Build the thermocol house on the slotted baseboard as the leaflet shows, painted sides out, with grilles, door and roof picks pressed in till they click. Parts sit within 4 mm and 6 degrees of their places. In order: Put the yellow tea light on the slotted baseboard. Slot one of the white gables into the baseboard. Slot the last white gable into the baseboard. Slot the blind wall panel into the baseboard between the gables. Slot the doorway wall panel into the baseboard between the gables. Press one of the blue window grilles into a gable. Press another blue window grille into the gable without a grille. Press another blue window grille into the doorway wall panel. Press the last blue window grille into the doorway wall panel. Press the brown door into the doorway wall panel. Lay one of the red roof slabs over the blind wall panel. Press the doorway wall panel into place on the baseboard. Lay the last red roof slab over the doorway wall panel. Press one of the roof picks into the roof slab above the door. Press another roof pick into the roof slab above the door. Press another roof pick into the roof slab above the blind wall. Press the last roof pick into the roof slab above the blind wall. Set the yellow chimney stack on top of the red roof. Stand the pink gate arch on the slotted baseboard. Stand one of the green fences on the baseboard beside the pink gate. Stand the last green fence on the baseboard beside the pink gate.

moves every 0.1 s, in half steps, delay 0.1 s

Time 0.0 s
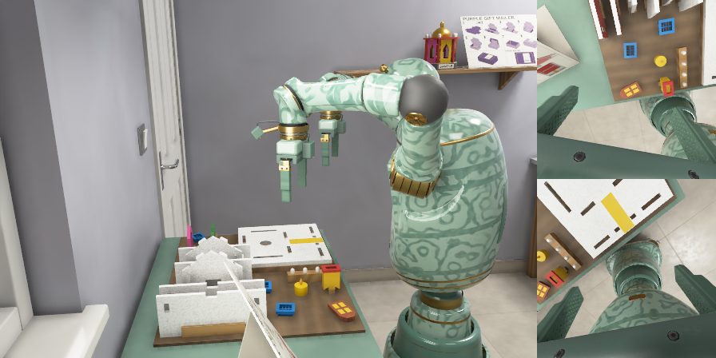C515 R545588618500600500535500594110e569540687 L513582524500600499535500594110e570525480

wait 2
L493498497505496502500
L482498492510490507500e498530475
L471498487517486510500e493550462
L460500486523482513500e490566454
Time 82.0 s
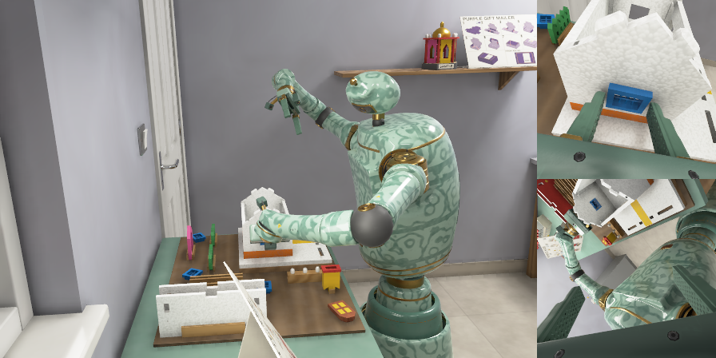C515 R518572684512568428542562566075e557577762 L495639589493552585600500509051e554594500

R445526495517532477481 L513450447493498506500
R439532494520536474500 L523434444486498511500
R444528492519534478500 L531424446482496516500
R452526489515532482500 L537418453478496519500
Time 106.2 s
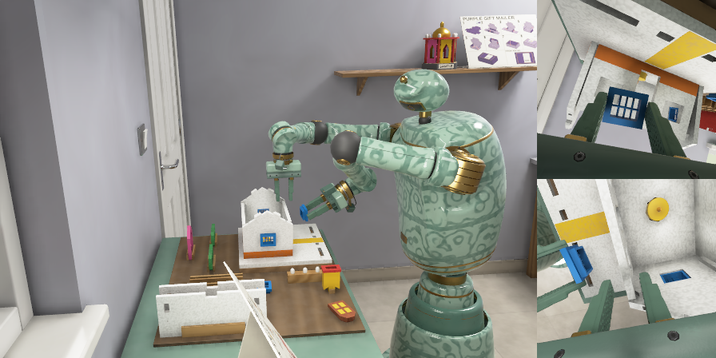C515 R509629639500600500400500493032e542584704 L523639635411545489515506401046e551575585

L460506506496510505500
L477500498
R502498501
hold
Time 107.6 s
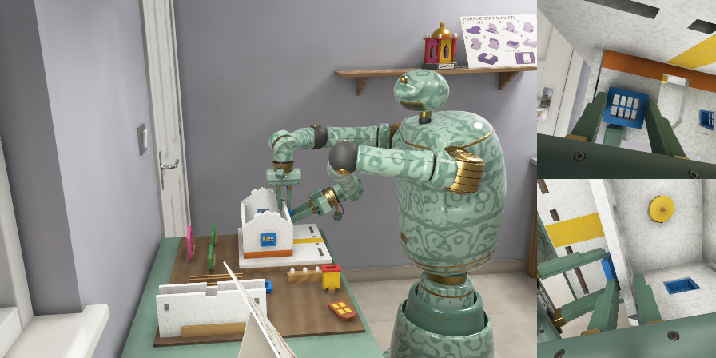C515 R509634639500600501400500493020e542586704 L512641636410543490510499401046e551577583

hold
R501498498500500500496 L500498500
R501498498
R502498501500500500497
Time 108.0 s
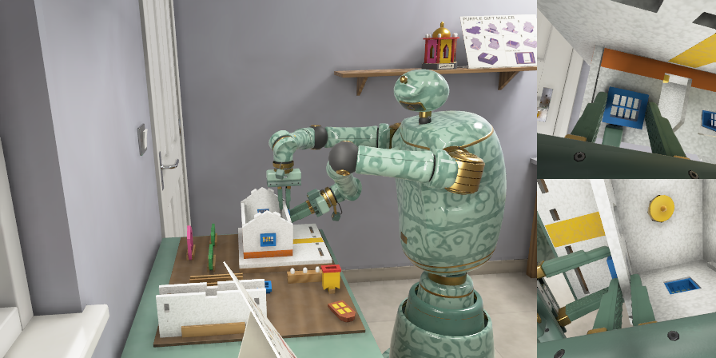C515 R509634639500600501400500493012e542586704 L512641636410543491510499401046e551577583

hold
R502500501500500500497
R501500498
L497498501
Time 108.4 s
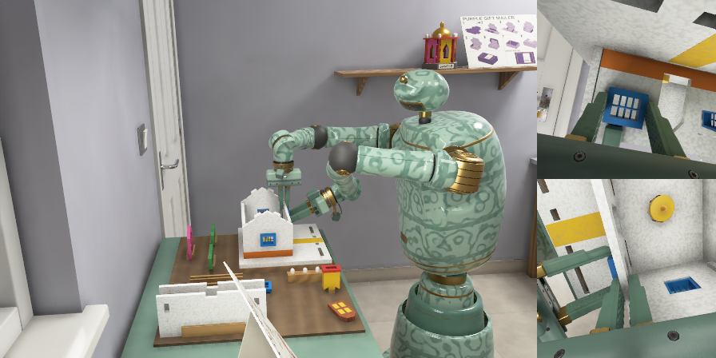C515 R509634639500600500400500493007e542586704 L512641636410543491510499401046e551577583

L496498500
R502498501500500500497 L494500499
L492500499
R503500499500500500505 L494498499
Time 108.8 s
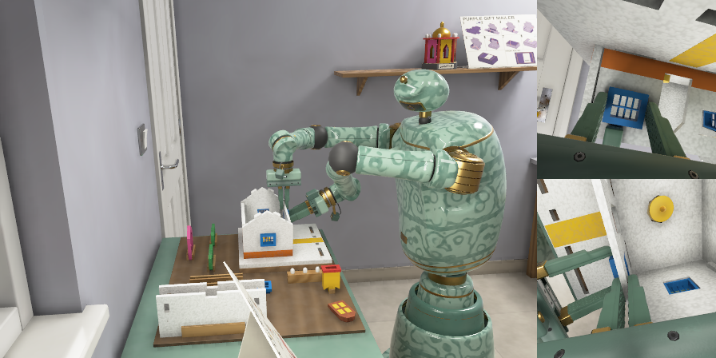C515 R509634639499600500400499493006e542586704 L511641636410543491510499400046e551577583

hold
L500498500
L506498501
R504500500
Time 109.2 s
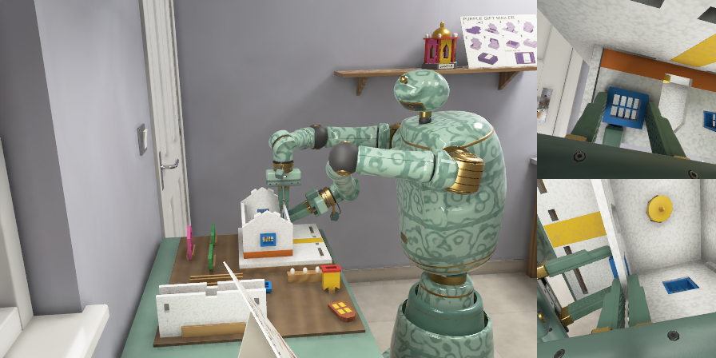C515 R509634639499600501400499493006e542586704 L511641636410543490510499401046e551577583

hold
hold
L502498501500500500510
L503498499500500500505
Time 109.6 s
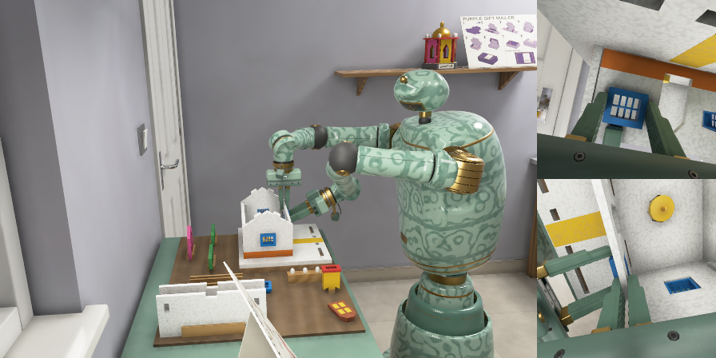C515 R509634639500600501400500493006e542586704 L511641636410543490510499401046e551577583

hold
hold
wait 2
R500498500500500500514 L502518501
L502536501
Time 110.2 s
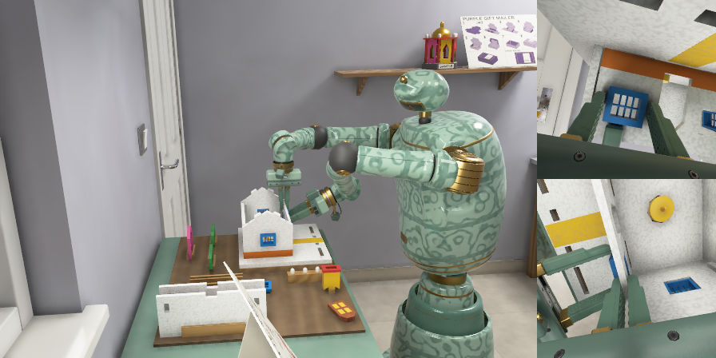C515 R509634639500600500400500493007e542586704 L511641636410543490510499401051e550578583

L499536502e498536504
L499526502500500500505e497534497
R503500499 L498512499
R503498499 L494502499
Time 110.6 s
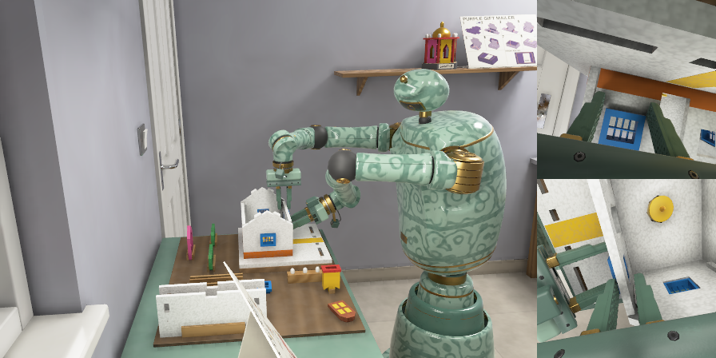C515 R509634639500600500400500493020e542586704 L511649636410543490510499401056e550585583

R502490501
R502482501
R500466500
R500452500 L503498499
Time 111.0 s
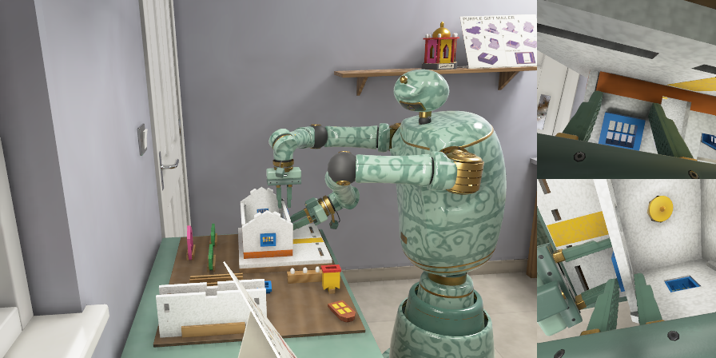C515 R509631639500600500400500493020e542583704 L510649636410543490510499401056e550585583

R505438504499500502500
R508426512498500504500
R512418527494498508500
R517414540490496513500 L504500500
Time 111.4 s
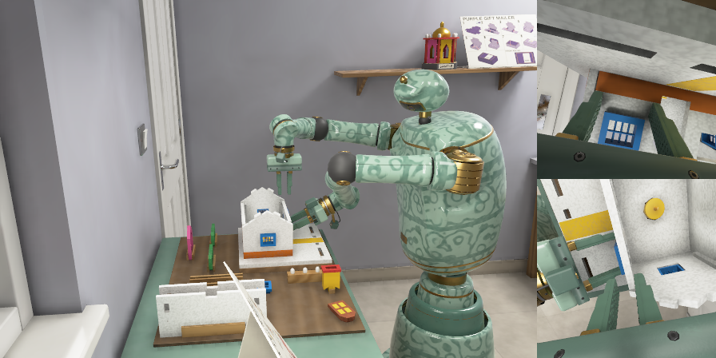C515 R510619640498600500400498493020e543577705 L510649636410543490510499401056e550585583

R521416551489494515500
R523418556490494517500
R523422561490494517500 L502498501
R524428563487494518540 L506496501
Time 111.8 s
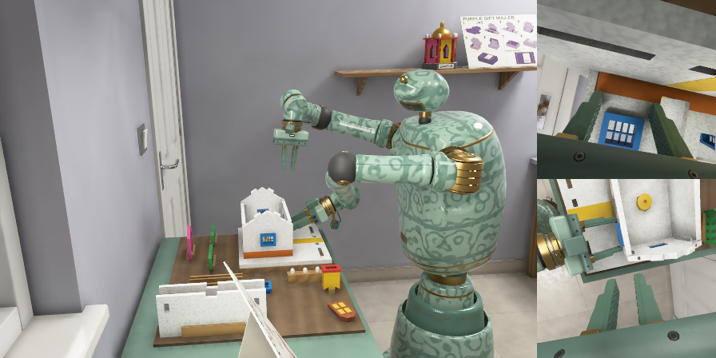C515 R514598653485598490402484489020e551568724 L511649636410543490510499401056e550585583

R524438559487494518540 L523490502
R522450554491494516540 L540484498
R520456548492496514540 L553482475496496494500
R519460546492496514540 L556484448491490487500
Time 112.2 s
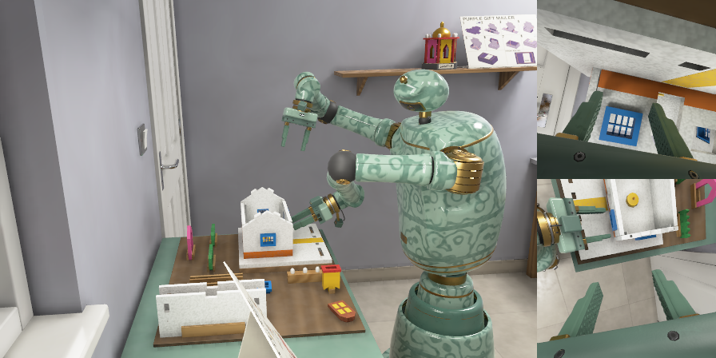C515 R518587664474595482405471487060e557567735 L515647636410543490510499401056e550584584

R516464542492496514521 L552488425488488479500
R516464542492496514500 L545492406487486475500
R519456546492496514500 L533494397488486473500
R520452548493496516500 L524494397491488472500
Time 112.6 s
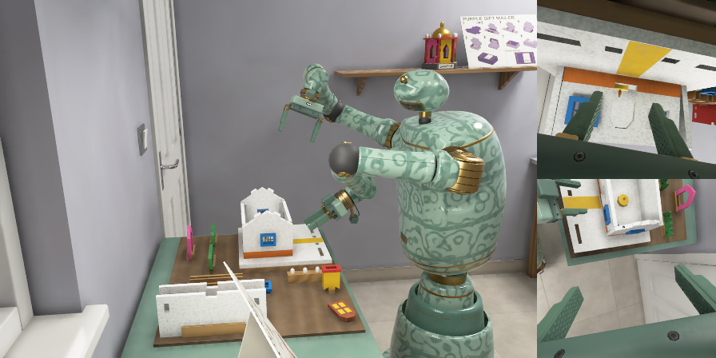C515 R522577675463589473410459487110e568568747 L528644618420556479517488402056e550574571

R516458542493496515500 L514494397493492471500
R513470530496496509500 L504494403496494474500
R507484514498498504500 L495496419500496480500e526508389
R503494503 L488496433503498484500
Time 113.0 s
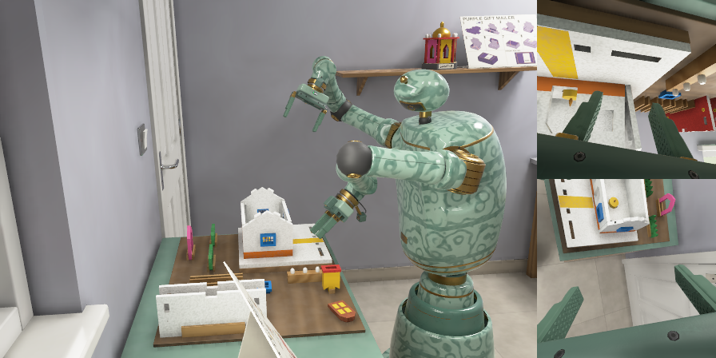C515 R525569684456584468414450486110e574568753 L531643597434570474519482404056e554572546

L479498434505500485500
L471500428505502485500
L458502422508502486500
L448502422509504489500
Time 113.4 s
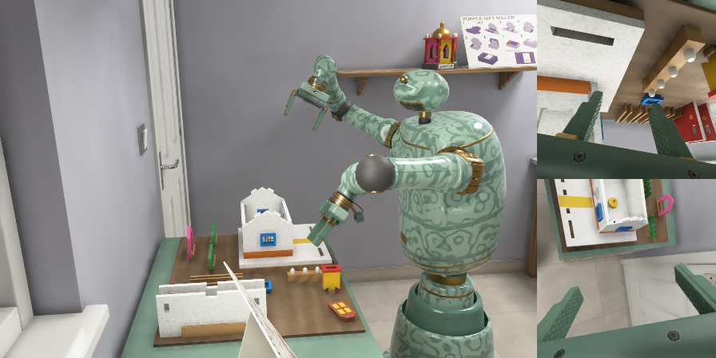C515 R525569684456584468414450486110e574568753 L527643584442578477517483403056e562576530

L439504426510506492500
L433508430511508494500
L428512435512508499500
L426514440513508501500
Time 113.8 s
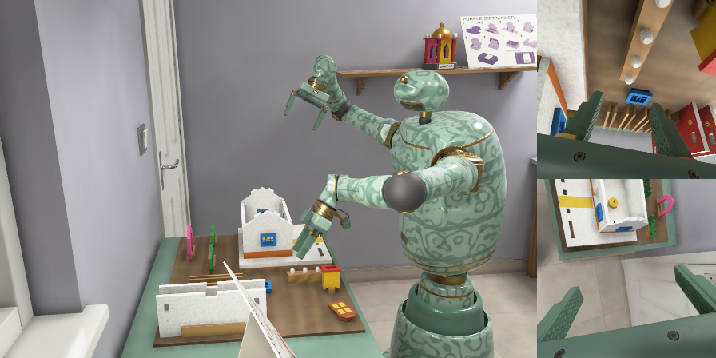C515 R525569684456584468414450486110e574568753 L512644565447584488511493401056e577583511

L429524453510506502500
L438534468506504501500
L452536485504504502500
L470532498
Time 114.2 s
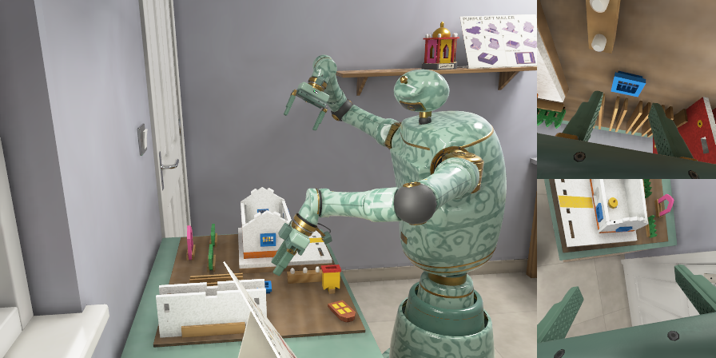C515 R525569684456584468414450486110e574568753 L498649556446584495508499400056e578587510

L488518501
hold
hold
hold
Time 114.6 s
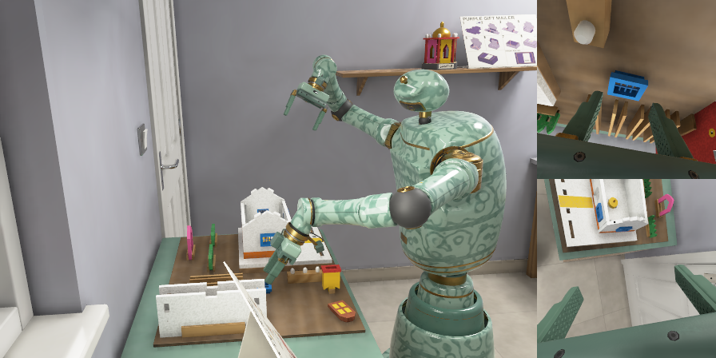C515 R525569684456584468414450486110e574568753 L494654555445584496507500400056e576589512

hold
L497514503
L489526504503502499500
L486528502
L487522501
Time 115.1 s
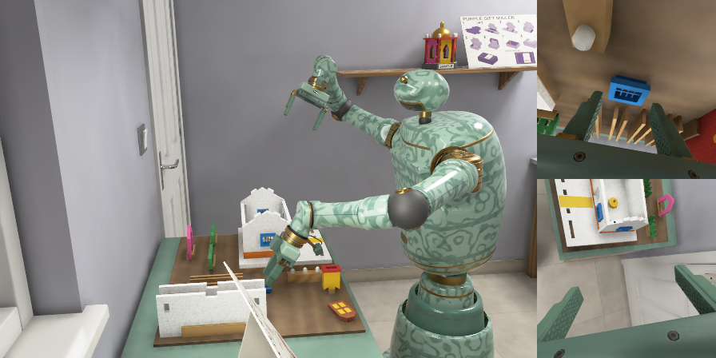C515 R525569684456584468414450486110e574568753 L493658555446584497506501400056e575592513

L493514501
hold
hold
L502498501500500500496
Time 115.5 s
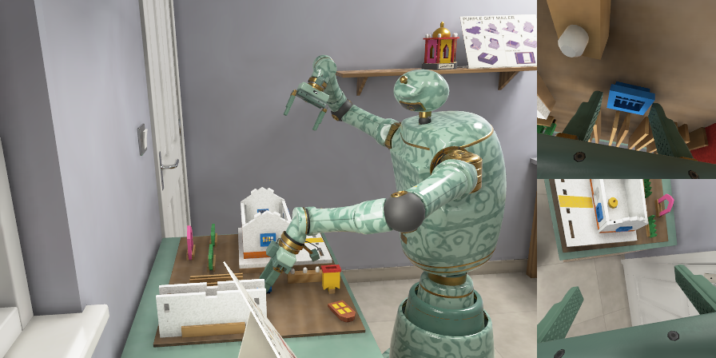C515 R525569684456584468414450486110e574568753 L491660556446584497506501400056e574593514

hold
L500498500500500500496
hold
L501498498500500500496
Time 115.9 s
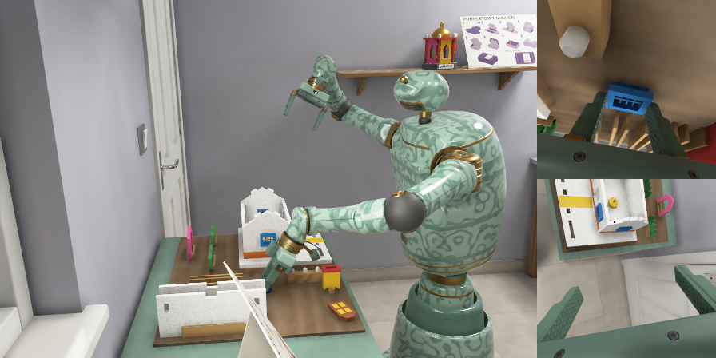C515 R525569684456584468414450486110e574568753 L491660556446584497506501400048e574593514

hold
L502498501500500500496
hold
L500500500500500500496
L500500500500500500505
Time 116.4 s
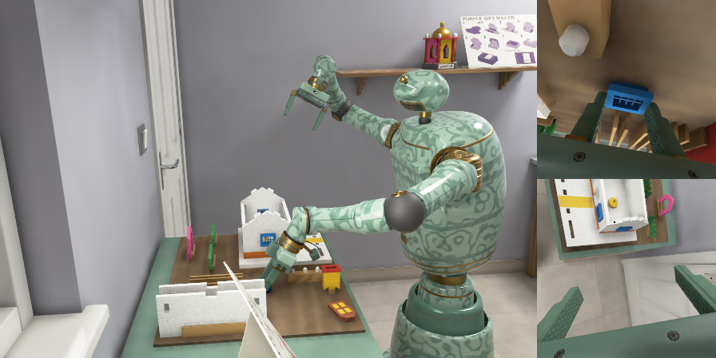C515 R525569684456584468414450486110e574568753 L491660555446584497506501400046e574593514

hold
hold
R498510479503502493460 L503474499
R495520458507506484460 L503446499
R493526448511506481460 L504424502504494502500e508460493
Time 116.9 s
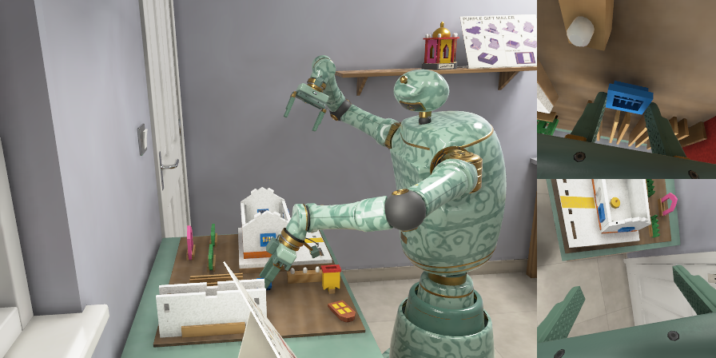C515 R525571679461588471411456487075e570566749 L491654556446584498506501400046e574590513

R488528449511504481460 L507410510509486504500e507454494
R482538443511506481466 L517408521520470505500
R476550437512506479500 L526416529530456507500
R472562430512506479500 L529424533535450509500
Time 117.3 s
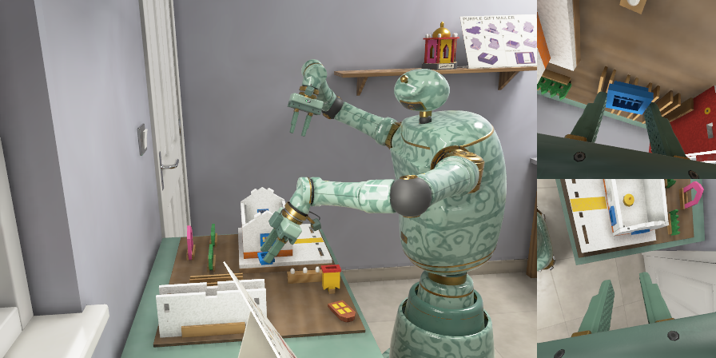C515 R521580666474595481405472487032e559563736 L495635560443582497527516405046e576581512

R470570430514506480500 L530430535536448507500
R471574432513506482500 L532440536536450507500
R471578437512506483500 L532448536537452510500
R472584439509506484500 L534456537540452509500
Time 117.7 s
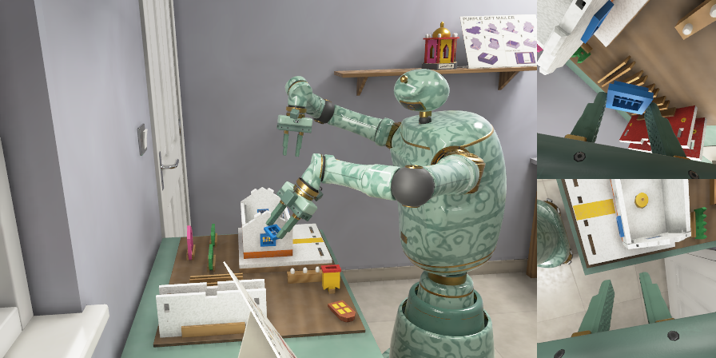C515 R514597651489599492401488490032e549566718 L501622568438578497557542430046e577576512

R476586445508506486500 L535464535540452509500e499472506
R480588456508504488500 L534472537540452509500
R485586465506504492500e479552453 L534478537540452509500
R490584478504502495500 L534484537542454508500
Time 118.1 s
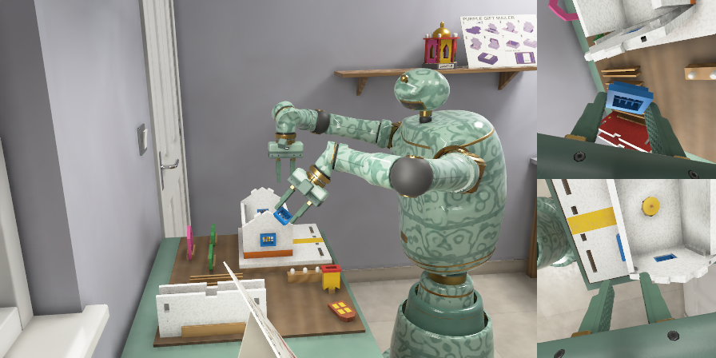C515 R510614642498600498400498493032e544572708 L508616575434575496571561465046e577572514

R495576491 L533492534542456508500
R501560498500500500500 L535496535543454511500
R502544501 L534504537543456511500
R500524500 L530510535544456509500
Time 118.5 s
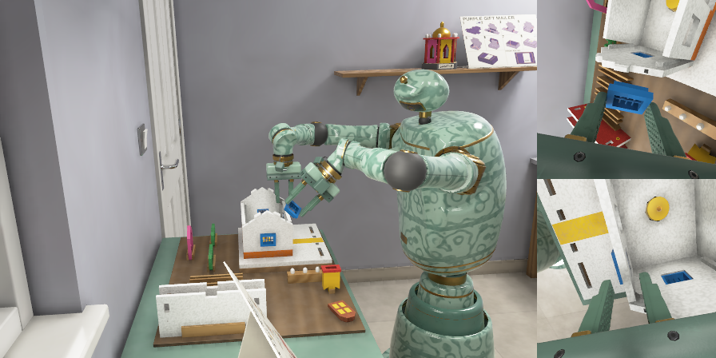C515 R509630639500600500400500493032e542584704 L516615584429570495569570517046e573569518

L528518535547456508500
L528522535546458510500e474496532
L527526536546458510500
L525530537549460509500
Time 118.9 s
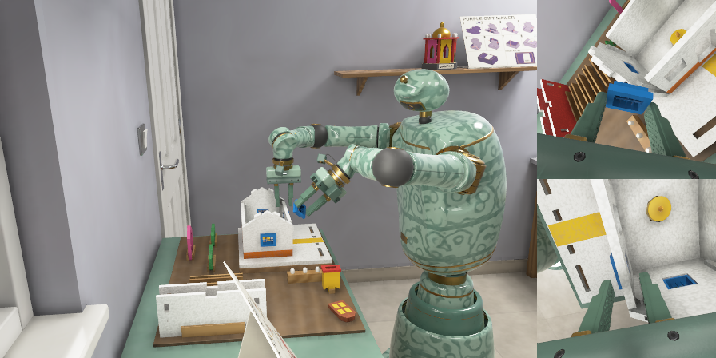C515 R509631639499600500400499493032e542585704 L522619592425566494550562560046e567569525

L521536536549460509500
L519540535548460511500
L517544536550460511500
L513548534551462510500
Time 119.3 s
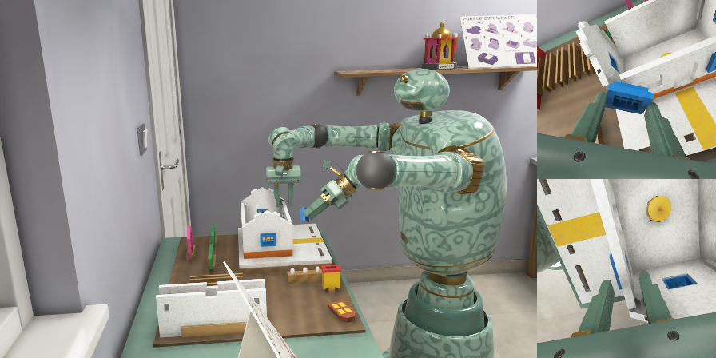C515 R509631639500600500400500493032e542585704 L525627598422562494526541587046e561573532

L509550535551464510500
L497550531549466509500e479552541
L485544528542470508500
L473528516526480505500
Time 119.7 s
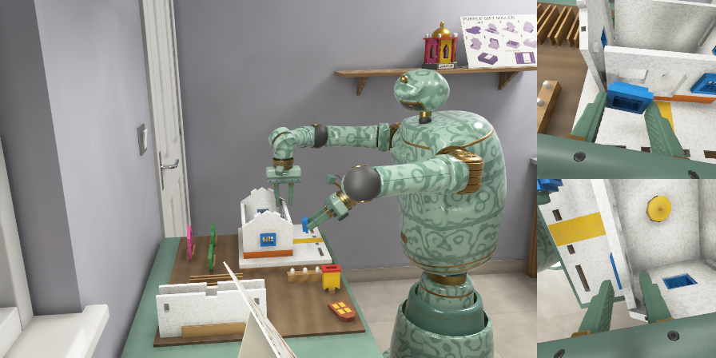C515 R509631639500600500400500493032e542585704 L525638606419558493497508600046e555584542

L465510504512492503500
L477500498
hold
R502500501
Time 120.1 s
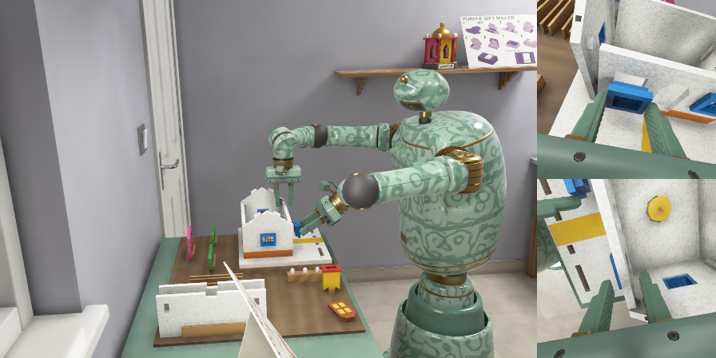C515 R509631639500600500400500493032e542585704 L519641607418557493491499600046e554589543

L502500501
hold
hold
hold
L503498499
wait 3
R501508498500500500496 L492500499497500501500
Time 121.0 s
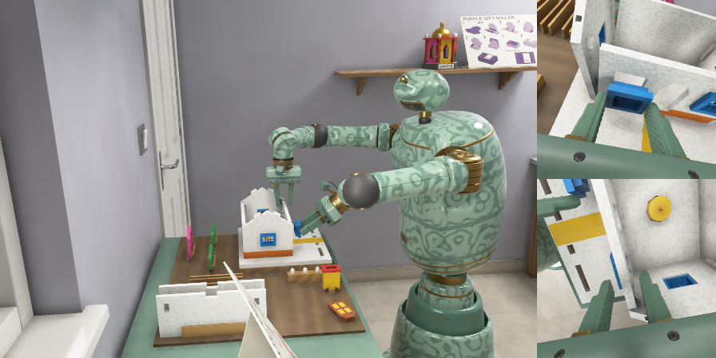C515 R509631639500600500400500493032e542585704 L519641606418557493491499600046e554589543

R501514498 L482500496495498502500
R501512498500500500496 L479500497
L483500499
R503498499502500501496 L491500500
